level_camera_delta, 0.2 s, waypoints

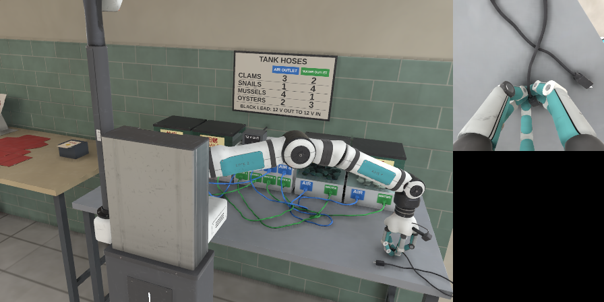R 608 735 1049, 0 100 0, -85 0 52, 8, tips 0 -7 143, 9 -3 144, 14 10 146, -11 7 145, -8 -4 142. Base. Camera 751, 1 34 94, 100 -2 0

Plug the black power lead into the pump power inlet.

R493480505499503500492t500505497i490503493m486489491r511492492l508504495 B500500500
